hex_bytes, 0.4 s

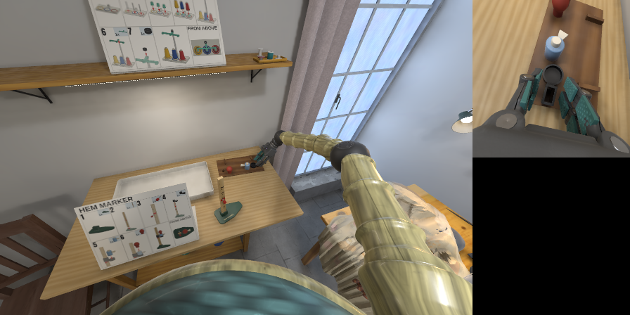R 157 770 801, -55 83 -11, -18 1 98, 43. Camera 819, 0 67 74, 100 0 0

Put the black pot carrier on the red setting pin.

7FA8078108008007FFF9F
